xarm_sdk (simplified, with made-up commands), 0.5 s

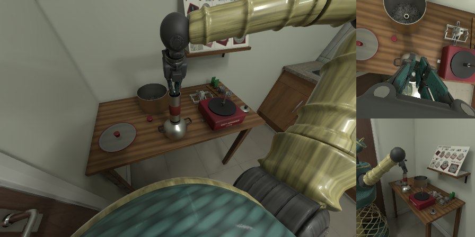R 552 -223 312, 33 -9 -94, -26 -97 1, 13. Camera 123 -36 603, 62 -30 -72, -44 -90 0
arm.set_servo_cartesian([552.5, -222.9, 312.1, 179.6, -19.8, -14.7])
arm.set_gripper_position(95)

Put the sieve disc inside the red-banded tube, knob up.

arm.set_servo_cartesian([552.3, -223.1, 306.5, 179.5, -19.5, -14.7])
arm.set_gripper_position(55)
